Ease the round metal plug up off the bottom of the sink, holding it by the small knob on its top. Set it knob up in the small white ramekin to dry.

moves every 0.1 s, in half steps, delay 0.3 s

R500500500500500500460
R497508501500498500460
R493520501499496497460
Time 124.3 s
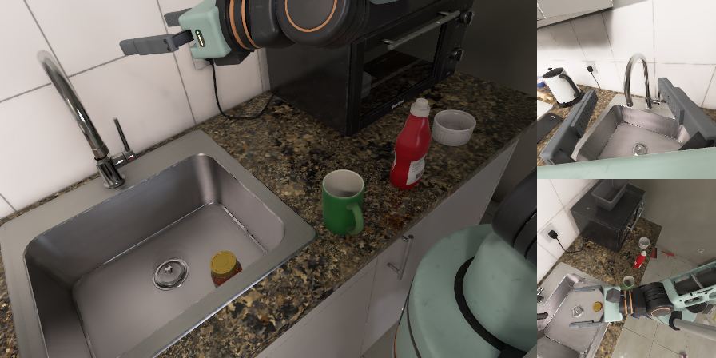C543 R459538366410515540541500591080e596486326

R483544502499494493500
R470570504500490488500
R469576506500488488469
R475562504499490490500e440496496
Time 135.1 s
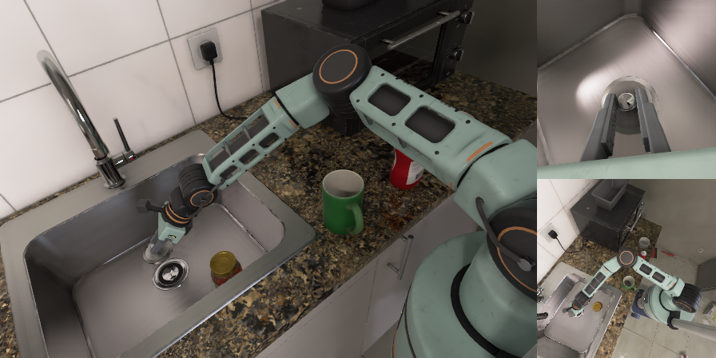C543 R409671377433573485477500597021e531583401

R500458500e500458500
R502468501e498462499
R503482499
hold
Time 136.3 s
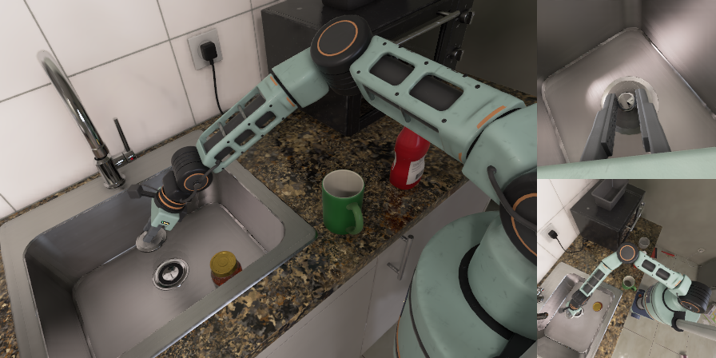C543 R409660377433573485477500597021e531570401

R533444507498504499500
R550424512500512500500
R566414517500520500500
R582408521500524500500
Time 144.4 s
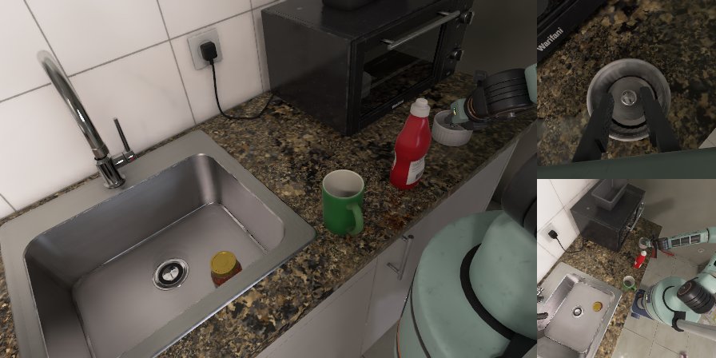C543 R609641444500573568600500499031e669546353

R501442466e478432453
R500460475
R501480487
hold
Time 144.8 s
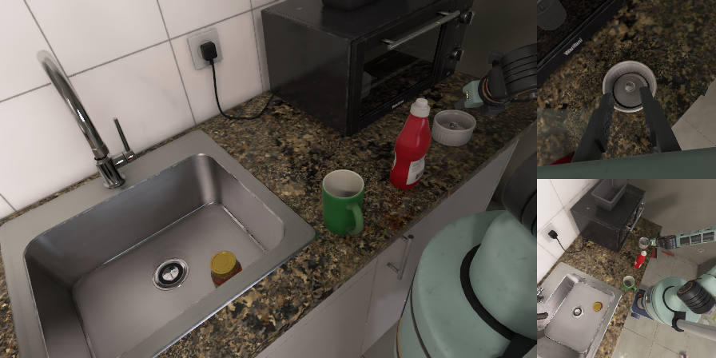C543 R609626436501573568600500499031e665529342

R500498500
hold
hold
hold
hold
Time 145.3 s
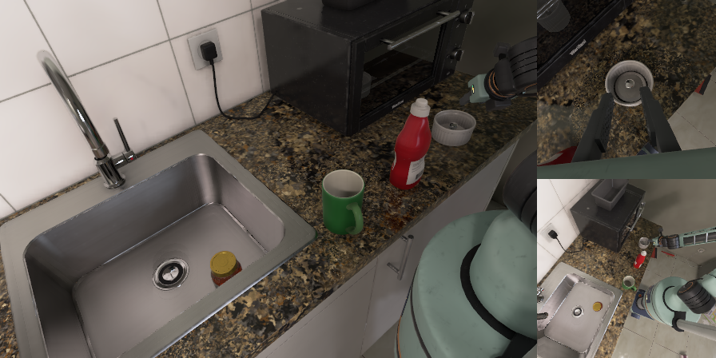C543 R609622433500573568600500499031e663523338

hold
R501498498
hold
hold
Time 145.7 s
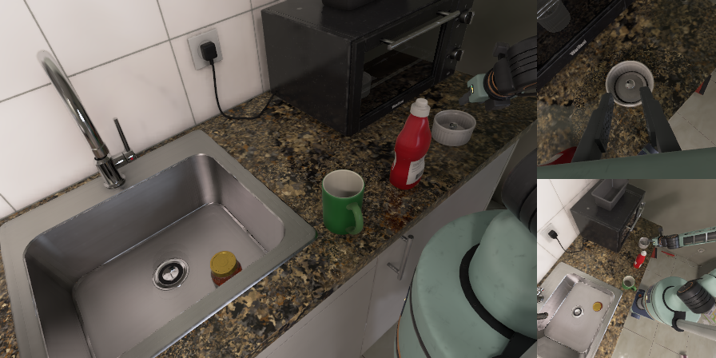C543 R609622433501573568600500499031e663523338

hold
hold
R497500501
R500500500
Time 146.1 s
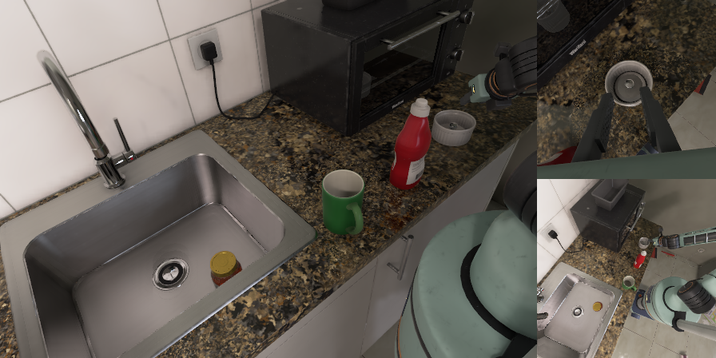C543 R609622433500573568600500499031e663523338

R501500498
hold
hold
hold
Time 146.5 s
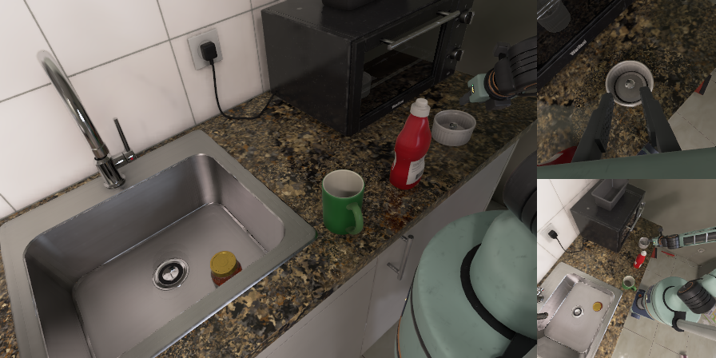C543 R609622433500573568600500499031e663523338

done
